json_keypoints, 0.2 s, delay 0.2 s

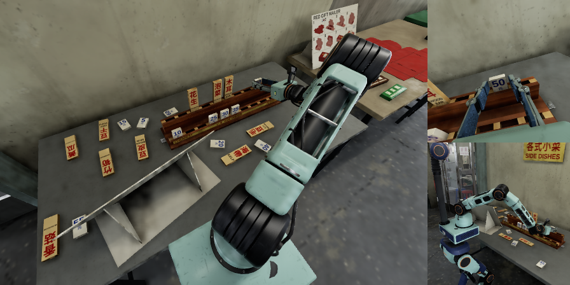R 566 -484 912, 94 2 -34, 2 -100 -1, 54. Base. Camera -15 99 1459, 53 -29 -80, -48 -88 0
{"arm": {"points": [453.3, -486.8, 952.4, 565.5, -447.4, 912.1, 566.9, -521.1, 911.3]}, "base": [0.0, 0.0, 0.000]}

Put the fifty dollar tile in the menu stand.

{"arm": {"points": [458.7, -486.1, 952.2, 570.5, -459.1, 909.7, 571.4, -508.9, 909.7]}}
